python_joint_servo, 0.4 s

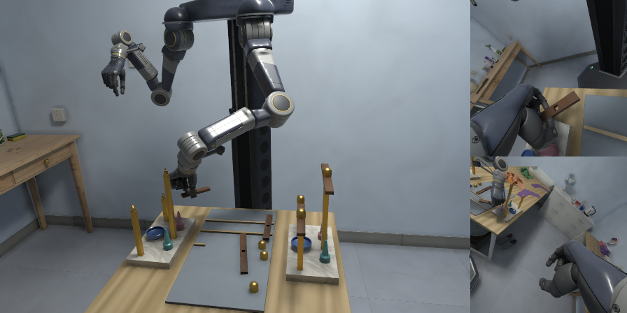R joints 83 36 -39 124 69 -115 -25, 332 -328 400, -1 -1 -100, 86 50 -1, 15, tips 15 26 124, 15 68 125, 6 43 74, -10 41 66, -21 39 59. L joints 52 41 -83 64 80 -79 -100, 417 178 102, -1 0 -100, 30 95 0, 7, tips 18 -31 106, 18 -62 108, 6 -45 64, -10 -42 58, -22 -41 52. Torso joints 741. Base. Camera 1044 996 605, -68 -65 -34, -67 74 -5
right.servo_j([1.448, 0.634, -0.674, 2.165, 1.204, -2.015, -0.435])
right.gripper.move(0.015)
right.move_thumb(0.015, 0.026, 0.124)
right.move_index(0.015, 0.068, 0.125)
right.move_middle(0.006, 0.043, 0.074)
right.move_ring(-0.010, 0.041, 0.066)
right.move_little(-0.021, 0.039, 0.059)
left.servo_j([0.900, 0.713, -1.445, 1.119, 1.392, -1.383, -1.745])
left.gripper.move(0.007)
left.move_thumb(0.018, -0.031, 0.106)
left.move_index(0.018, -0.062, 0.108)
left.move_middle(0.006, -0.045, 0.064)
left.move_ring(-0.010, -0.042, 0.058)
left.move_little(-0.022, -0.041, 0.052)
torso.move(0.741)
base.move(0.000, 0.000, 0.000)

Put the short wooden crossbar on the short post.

right.move_middle(0.006, 0.043, 0.075)
right.move_ring(-0.010, 0.041, 0.065)
right.move_little(-0.022, 0.039, 0.059)
left.servo_j([0.912, 0.684, -1.382, 1.182, 1.337, -1.270, -1.477])
left.gripper.move(0.000)
left.move_thumb(0.017, -0.034, 0.104)
left.move_index(0.019, -0.057, 0.107)
left.move_ring(-0.011, -0.042, 0.058)
left.move_little(-0.021, -0.040, 0.053)
